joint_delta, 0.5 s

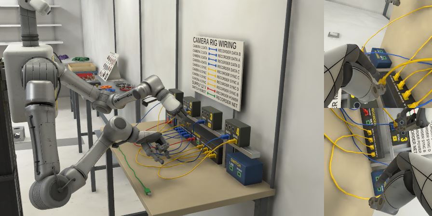R joints -5 32 -30 133 -21 -68 5, 508 -295 105, 47 -49 -74, 84 50 20, 12, tips 15 30 134, 17 71 136, 7 47 80, -11 43 71. L joints 49 13 -48 99 30 -64 -32, 678 -116 178, 64 -1 -77, 1 100 0, 0, tips 17 -39 134, 18 -63 135, 7 -48 68, -11 -46 60. Torso joints 821. Base. Camera 57 -1441 652, 35 90 -27, 93 -36 0

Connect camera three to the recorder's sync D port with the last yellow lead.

R412413517506349418563500t500500500i500500500m500500500r500500500 L544487466435511547526501t506466483i507535481m500501500r500501501 B500500500
